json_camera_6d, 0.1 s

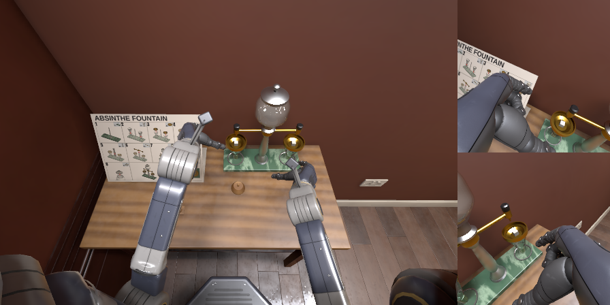R 200 57 714, -34 -9 94, 88 -38 28, 65, tips 15 -7 124, 15 101 125, 6 44 74, -10 40 66, -21 39 59. L -58 -49 649, 54 2 84, 67 59 -45, 65, tips 15 8 124, 15 -101 125, 6 -43 74, -10 -40 66, -21 -39 59. Base. Head 0 54. Camera 835, 0 -59 -81
{"right": {"position": [0.200, 0.057, 0.714], "rotation": [-0.334, -0.919, -0.211, 0.879, -0.384, 0.283], "gripper": 0.065, "thumb": [0.015, -0.007, 0.124], "index": [0.015, 0.101, 0.125], "middle": [0.006, 0.044, 0.074], "ring": [-0.010, 0.040, 0.066], "little": [-0.021, 0.039, 0.059]}, "left": {"position": [-0.058, -0.049, 0.649], "rotation": [0.506, -0.806, -0.308, 0.671, 0.592, -0.445], "gripper": 0.065, "thumb": [0.015, 0.008, 0.124], "index": [0.015, -0.101, 0.125], "middle": [0.006, -0.043, 0.074], "ring": [-0.010, -0.040, 0.066], "little": [-0.021, -0.039, 0.059]}, "base": [0.000, 0.000, 0.000], "head": [0.002, 0.941]}

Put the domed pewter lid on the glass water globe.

{"right": {"position": [0.200, 0.057, 0.714], "rotation": [-0.334, -0.919, -0.211, 0.879, -0.385, 0.282], "gripper": 0.065, "thumb": [0.015, -0.007, 0.124], "index": [0.015, 0.101, 0.125], "middle": [0.006, 0.044, 0.073], "ring": [-0.010, 0.040, 0.066], "little": [-0.021, 0.039, 0.059]}, "left": {"position": [-0.092, -0.014, 0.654], "rotation": [0.474, -0.837, -0.274, 0.728, 0.547, -0.414], "gripper": 0.065, "thumb": [0.016, 0.008, 0.124], "index": [0.015, -0.100, 0.125], "middle": [0.006, -0.044, 0.073], "ring": [-0.010, -0.041, 0.066], "little": [-0.021, -0.040, 0.060]}, "base": [0.000, 0.000, 0.000], "head": [0.005, 0.941]}
